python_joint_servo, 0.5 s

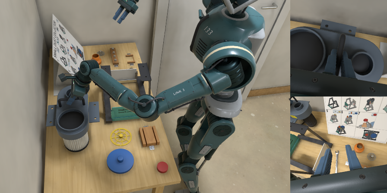R joints 104 73 -113 95 -58 40 -41, 548 -330 326, 51 51 -69, 71 -71 0, 32. L joints 61 22 -60 67 -145 77 53, 665 195 207, 47 13 -87, 27 -96 0, 12. Torso joints 492. Base. Camera 298 964 1084, 3 -70 -72, -99 -11 6
right.servo_j([1.812, 1.281, -1.980, 1.651, -1.013, 0.692, -0.711])
right.gripper.move(0.032)
left.servo_j([1.069, 0.385, -1.043, 1.165, -2.530, 1.341, 0.931])
left.gripper.move(0.012)
torso.move(0.492)
base.move(0.000, 0.000, 0.000)

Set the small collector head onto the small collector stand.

right.servo_j([1.812, 1.288, -1.980, 1.658, -1.016, 0.688, -0.712])
left.servo_j([1.129, 0.449, -1.004, 1.282, -2.479, 1.452, 0.911])
left.gripper.move(0.000)
torso.move(0.493)
